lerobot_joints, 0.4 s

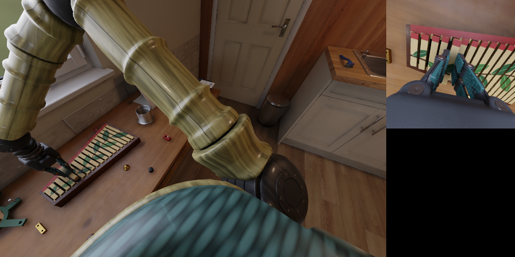R joints 124 -4 42 96 -47 -47 47, 688 156 819, 0 -1 -100, 31 -95 1, 16. Torso joints 548. Base. Head -46 49. Camera 105 -56 1393, 46 -47 -76, -72 -70 0
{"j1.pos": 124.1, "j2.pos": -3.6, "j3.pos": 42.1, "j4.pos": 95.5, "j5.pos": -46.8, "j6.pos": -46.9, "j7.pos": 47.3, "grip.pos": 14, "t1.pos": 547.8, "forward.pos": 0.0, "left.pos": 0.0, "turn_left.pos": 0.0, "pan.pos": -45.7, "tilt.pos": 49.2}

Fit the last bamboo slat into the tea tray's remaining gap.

{"j1.pos": 123.7, "j2.pos": -4.1, "j3.pos": 41.7, "j4.pos": 95.4, "j5.pos": -46.8, "j6.pos": -46.4, "j7.pos": 47.7, "grip.pos": 9, "t1.pos": 547.9, "forward.pos": 0.0, "left.pos": 0.0, "turn_left.pos": 0.0, "pan.pos": -45.7, "tilt.pos": 49.2}
